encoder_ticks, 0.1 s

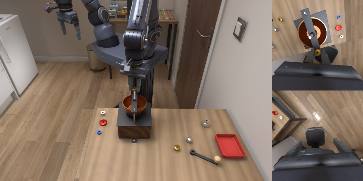R joints -4 17 33 106 -26 74 47, 367 -87 1129, 0 0 -100, 0 -100 0, 110. L joints -16 23 -45 107 -3 47 173, 400 364 1005, 0 0 -100, 28 -96 0, 24. Torso joints 584. Base. Camera 924 778 1500, -63 -49 -61, -61 79 0
2006,2244,2418,3254,1748,2885,2580,110,1863,2311,1538,3266,2016,2588,4015,24,584,0,0,2048

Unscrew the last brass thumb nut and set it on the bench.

2007,2244,2418,3255,1747,2884,2580,110,1830,2304,1502,3259,2025,2609,3991,14,584,0,0,2048
